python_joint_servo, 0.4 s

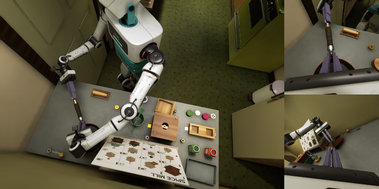R joints 27 10 -21 86 -97 63 -15, 540 58 957, 23 95 -23, 63 -32 -71, 5. L joints 74 29 -68 32 -67 95 -102, 580 223 915, -15 -66 -74, -97 23 0, 11. Torso joints 382. Base. Camera 408 559 1866, -25 -28 -93, -82 57 5
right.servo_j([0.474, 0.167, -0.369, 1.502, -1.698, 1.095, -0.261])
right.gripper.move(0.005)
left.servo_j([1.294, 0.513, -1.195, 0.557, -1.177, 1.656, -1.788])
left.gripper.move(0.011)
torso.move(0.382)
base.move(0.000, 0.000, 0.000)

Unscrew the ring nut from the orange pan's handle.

right.servo_j([0.486, 0.192, -0.400, 1.501, -1.669, 1.070, -1.148])
right.gripper.move(0.000)
left.servo_j([1.294, 0.514, -1.195, 0.560, -1.176, 1.658, -1.786])
left.gripper.move(0.000)
